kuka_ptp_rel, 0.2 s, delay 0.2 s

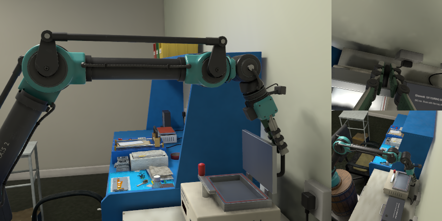R joints -20 32 93 -3 64 6, 1009 237 269, 43 11 -90, 25 -97 0, 11. Camera 795 -656 517, -13 98 -15, 99 12 -3

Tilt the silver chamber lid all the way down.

PTP_REL {A1 -0.34, A2 -6.86, A3 5.84, A4 -0.60, A5 -5.90, A6 0.76}
GRIP(0.0)
